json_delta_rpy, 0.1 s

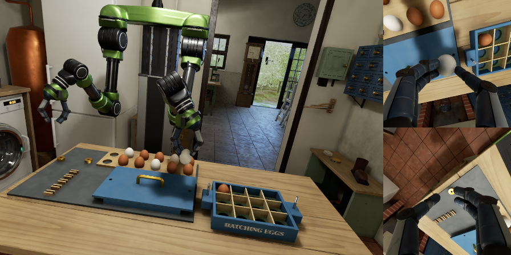R 468 -304 180, 11 -8 -99, -82 56 -14, 25, tips 0 -22 145, 12 20 146, -12 20 146. L 592 285 183, 2 6 -100, 31 95 6, 27, tips 0 22 145, 12 -22 146, -12 -22 147. Base. Camera 1275 336 501, -95 -6 -32, -10 99 12

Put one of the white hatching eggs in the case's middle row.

{"left": {"position": {"x": 7.3, "y": 22.1, "z": -2.9}, "rotation": {"roll": 0.0, "pitch": 0.0, "yaw": 2.6}, "grip": 0.10}}
